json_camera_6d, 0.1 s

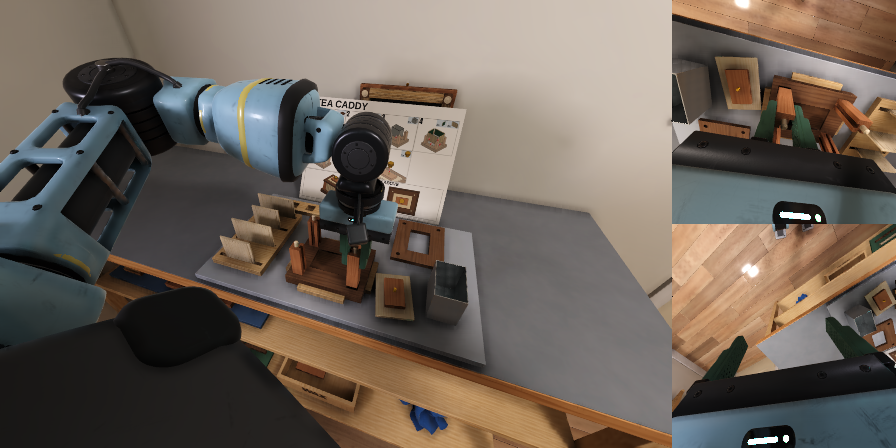R 301 102 114, 0 77 64, -77 -41 50, 110. L 34 62 457, 0 77 64, -95 -21 25, 22. Head 40 39. Camera 1291, 0 -77 -64
{"right": {"position": [0.301, 0.102, 0.114], "rotation": [-0.643, 0.487, -0.592, -0.766, -0.409, 0.496], "gripper": 0.110}, "left": {"position": [0.034, 0.062, 0.457], "rotation": [-0.326, 0.602, -0.729, -0.945, -0.212, 0.248], "gripper": 0.022}, "head": [0.698, 0.689]}

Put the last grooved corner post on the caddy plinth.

{"right": {"position": [0.301, 0.102, 0.114], "rotation": [-0.644, 0.486, -0.591, -0.765, -0.409, 0.497], "gripper": 0.110}, "left": {"position": [0.034, 0.066, 0.460], "rotation": [-0.326, 0.602, -0.729, -0.945, -0.212, 0.248], "gripper": 0.000}, "head": [0.697, 0.688]}
